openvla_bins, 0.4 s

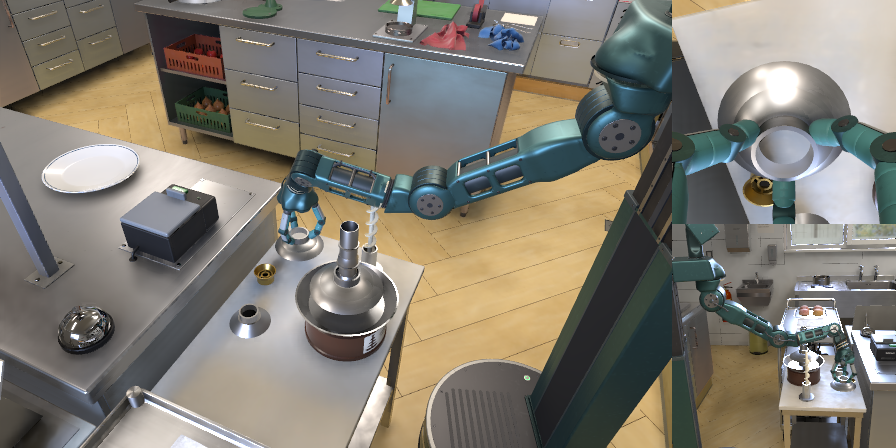R -93 22 1232, -2 78 62, 43 57 -70, 44, tips 0 -29 152, 26 15 152, -27 16 152. Base. Camera 881, 2 -78 -62

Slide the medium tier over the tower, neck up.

137 73 84 128 126 127 50 128 128 128 128 128 128 128 128 128 128 128 128
